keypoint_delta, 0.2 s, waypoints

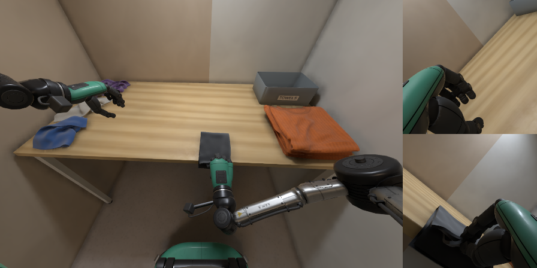R 55 469 295, 5 66 75, -4 -75 66, 0, tips 16 39 124, 22 53 126, 6 52 126, -12 47 122, -28 49 109. L -294 274 383, 14 94 32, -40 35 -85, 31, tips 15 -24 124, 21 -69 125, 4 -69 125, -13 -70 122, -28 -72 109. Base. Head 0 39. Camera 499, 0 72 69, 100 0 0

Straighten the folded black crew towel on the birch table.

R498504493500497503501496503t506543474i497473486m498486492r500500500l500500500 L500500500498502496502499504t500500500i500500500m500500500r500500500
